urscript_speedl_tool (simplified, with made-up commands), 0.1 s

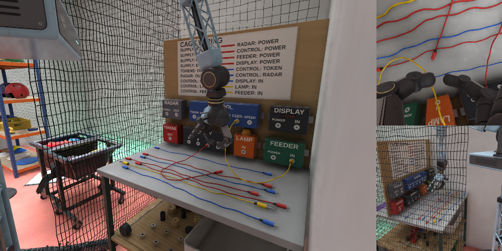R 117 264 794, 6 99 15, -62 -8 78, 13, tips 0 -19 158, 30 125 157, 0 17 160, -30 124 157. Base. Camera 390, 0 22 98, 100 0 0

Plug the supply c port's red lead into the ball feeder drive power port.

speedl(in_tool([0.020, -0.014, 0.181, 0.00, 0.00, 0.08]), a=5)
rq_move(234)
set_thumb([0.000, 0.000, 0.000])
set_index([0.000, 0.000, 0.000])
set_middle([0.000, 0.000, 0.000])
set_ring([0.000, 0.000, 0.000])
set_base([0.000, 0.000, 0.00])
